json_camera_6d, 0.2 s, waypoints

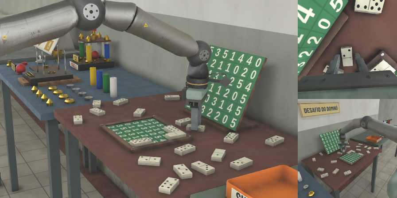R 148 77 1362, -1 96 28, -29 26 -92, 40. Base. Camera 475, 0 -96 -28
{"arm": {"position": [0.148, 0.077, 1.362], "rotation": [0.957, 0.087, -0.276, -0.290, 0.265, -0.920], "gripper": 0.040}, "base": [0.000, 0.000, 0.000]}

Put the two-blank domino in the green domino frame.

{"arm": {"position": [0.147, 0.077, 1.363], "rotation": [0.958, 0.085, -0.273, -0.286, 0.266, -0.921], "gripper": 0.000}, "base": [0.000, 0.000, 0.000]}
